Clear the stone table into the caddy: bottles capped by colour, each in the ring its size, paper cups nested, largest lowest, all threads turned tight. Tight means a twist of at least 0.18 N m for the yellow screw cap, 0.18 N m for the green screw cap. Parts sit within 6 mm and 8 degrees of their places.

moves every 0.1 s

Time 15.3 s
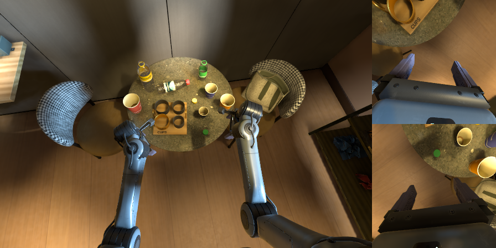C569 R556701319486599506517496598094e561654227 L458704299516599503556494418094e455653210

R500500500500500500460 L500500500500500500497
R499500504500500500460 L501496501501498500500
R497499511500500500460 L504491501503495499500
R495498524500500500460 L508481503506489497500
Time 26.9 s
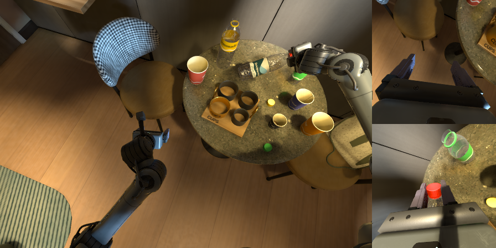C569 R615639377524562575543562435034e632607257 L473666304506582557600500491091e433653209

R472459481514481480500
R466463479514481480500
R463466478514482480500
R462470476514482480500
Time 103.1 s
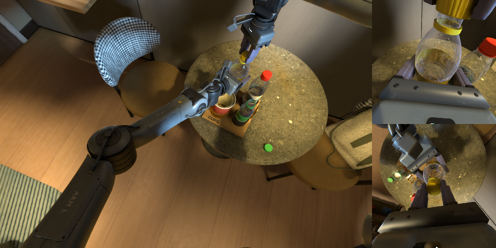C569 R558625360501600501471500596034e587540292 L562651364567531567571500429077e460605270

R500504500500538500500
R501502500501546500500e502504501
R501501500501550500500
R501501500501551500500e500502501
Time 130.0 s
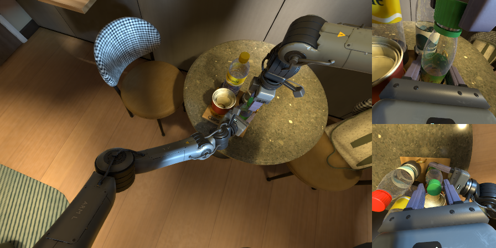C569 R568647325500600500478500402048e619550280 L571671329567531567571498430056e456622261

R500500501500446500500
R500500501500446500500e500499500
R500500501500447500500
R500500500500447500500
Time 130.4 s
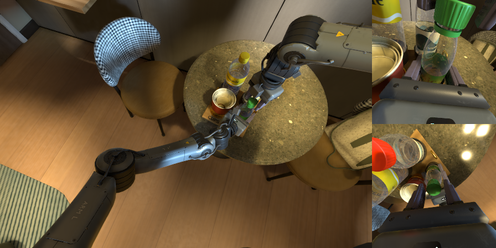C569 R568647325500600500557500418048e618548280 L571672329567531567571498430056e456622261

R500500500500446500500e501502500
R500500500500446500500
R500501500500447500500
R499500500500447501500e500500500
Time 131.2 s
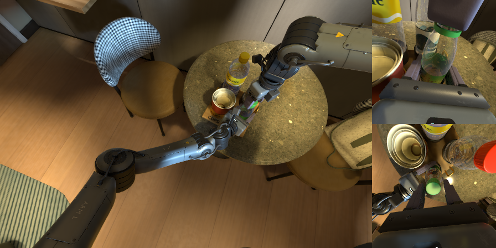C569 R567647325500600500585500553048e618547280 L571672329567531567571498429056e456622261

R500500500500482500500
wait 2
R500500500500500500460
R500500500500500500460
R500500500500500500460
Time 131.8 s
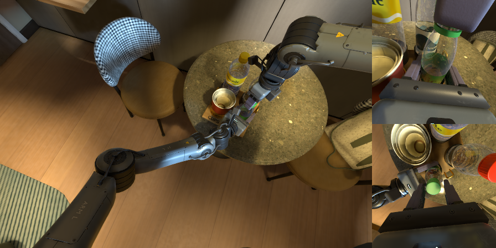C569 R567647325500600500579500562048e618548280 L571672329567531567571498430056e456622261

hold
hold
R500500501500500500466
R500500500500502500500
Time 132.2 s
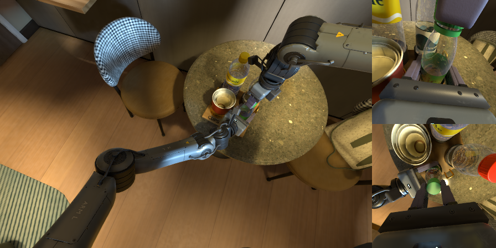C569 R567647325500600500579500562034e618548280 L571672329567531567571498429056e456622261

R500503500500510500500
R500505500500519500500
R501506500500529500500
R501507500500537500500
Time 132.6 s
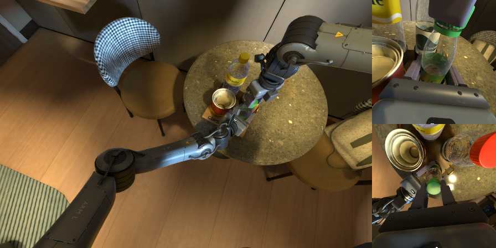C569 R567647325500600499595501531034e619549280 L571672329568532567571498429056e456622261

R501507500500540500500
R501507500501541500500
R501507499501541500500e502507500
R501507500501541500500e501504500
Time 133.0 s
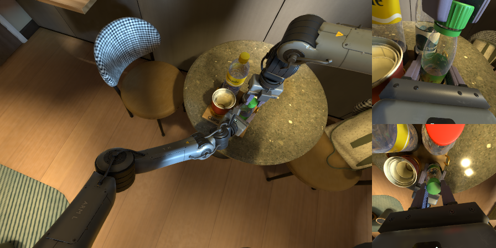C569 R567647325499600499596500471034e619552281 L571672329567531567571498429056e456622261

R501507500501541499500e503508500
R501507499501541499500e503509500
R501507499501541500500e504508499
R502507500501541500500e503506499
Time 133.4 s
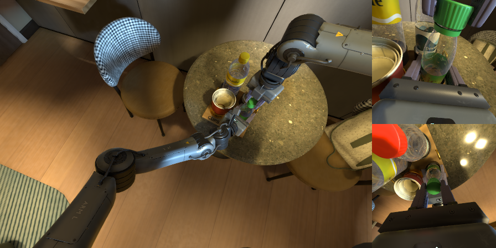C569 R567647325499600498561499421034e620554281 L571672329567531567571499429056e456622261

R502507500501541499500
R501507499502541499500
R502507499502541499500e502502499
R502507500501541499500e501497499
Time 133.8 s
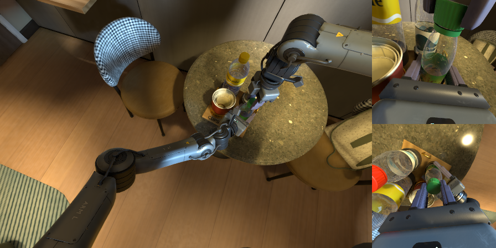C569 R567647325499600498504498400034e620555281 L571672329568531567571499429056e456622261

R502507500501541499500e502502499
R502507499502541499500e503507499
R502507499502541498500e504507499
R502507499501540499500e499498500
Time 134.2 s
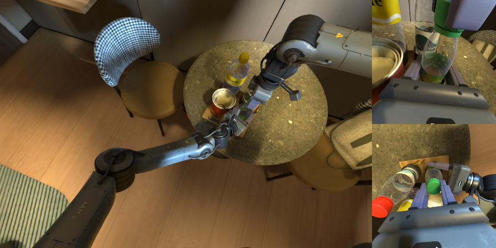C569 R567647325499600499448499414034e621556280 L571672329569531565569498428057e456622261

R500500499500500500500e500500500 L500500499500500500508
hold
hold
hold
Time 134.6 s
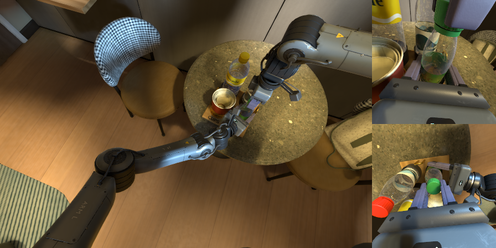C569 R567647325499600500453500412034e621556280 L571672329568531567570499429056e456622261

hold
R499501499499500500500
R499504499499507500500e497494501
R499506499499515501500e499496500
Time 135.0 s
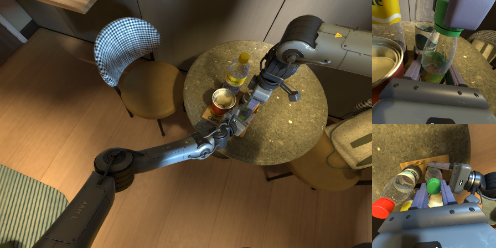C569 R567647325500600499447499415034e620555281 L571672329569531566569498428056e456622261

R500507499500520501500e500501500
R499507498500519501500
R499507498500513501500
hold
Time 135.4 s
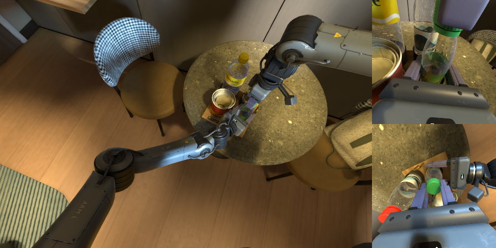C569 R567647325500600499431499427034e620554281 L571672329569531565569498428056e456622261

hold
R498507498500507501500
R498507498500513501500
R498507499501515501500
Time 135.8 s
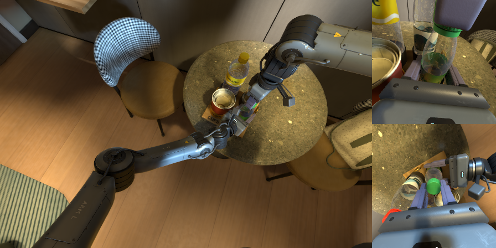C569 R567647325500600499424499435034e620555281 L572672329569531565569498427057e456622261

R498507499501515502500
R498507500501511502500
hold
hold
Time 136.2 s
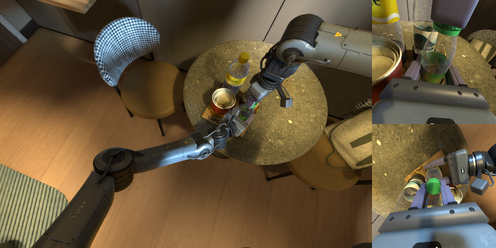C569 R567647325500600498418499443034e620555281 L571672328570531565569498427056e455622261

hold
R498504500
R498501500501502501514 L500501504500498501512
hold
hold
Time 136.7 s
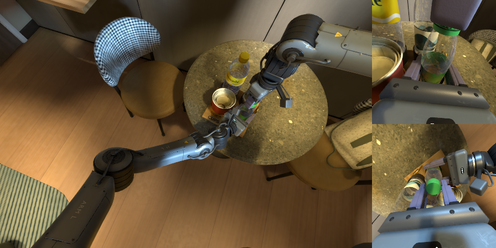C569 R567647325499600499417499444045e620555281 L571672329569531565569499428056e455622261

R499500500501502501500
hold
hold
L499500499
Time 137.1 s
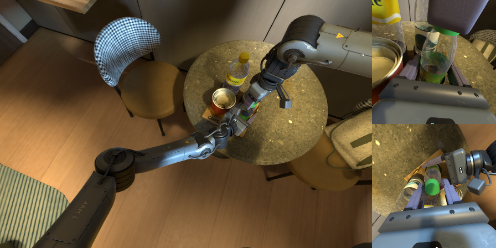C569 R567647325499600500417499445048e621556281 L571672329568531566570499428069e456622261

R500497500 L497499497
R501493500 L494498495
R501487500e500488497 L490495490
R503481499e500481495 L486493486
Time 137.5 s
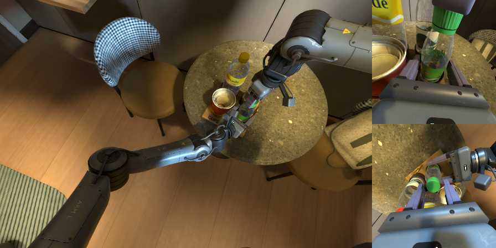C569 R567643325499600500417499445048e621553280 L568670326568531566570499428069e452622261

R515474493e512484485 L482492482
R528469485e523484474 L479492477
R533462480e526482468 L480494465
R530459480e521480468 L481496454
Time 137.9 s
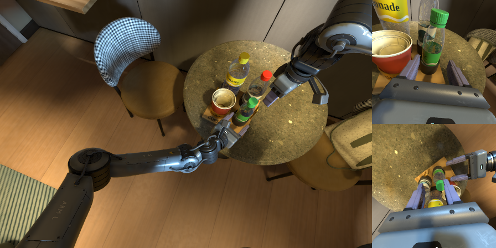C569 R579628318498600500417499445048e629545269 L559667313568531566570499428069e439622261

R518474487e511487480 L484500453
R506492496e502495494 L488502459
R499505502 L492502472
R496509504 L496502484
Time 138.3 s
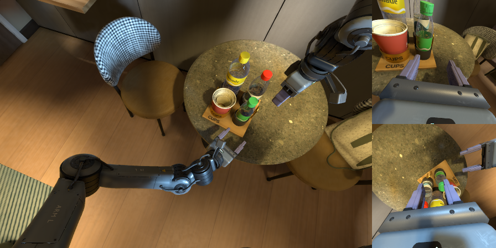C569 R581625316499600500417499445048e632542264 L554667297568531566570499428069e432625257

R497507503 L498502493
L499501498
hold
hold
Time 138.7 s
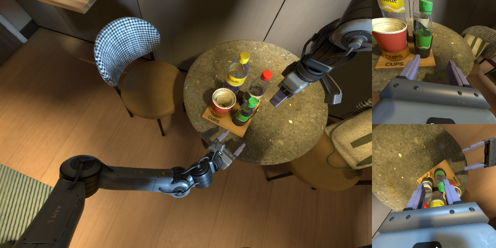C569 R581626317499600500417499445048e631542266 L553667296568531566570499428069e431625256

hold
hold
hold
hold
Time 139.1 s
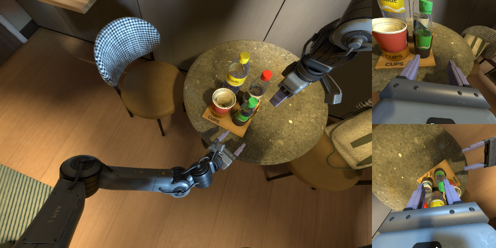C569 R581626317499600500417499445048e631542266 L553667296568531566570499428069e431625256

hold
hold
hold
hold
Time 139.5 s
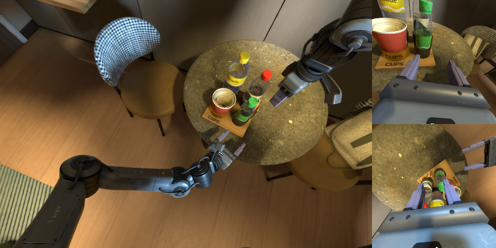C569 R581626317499600500417499445048e631542266 L553667296568531566570499428069e431625256

done
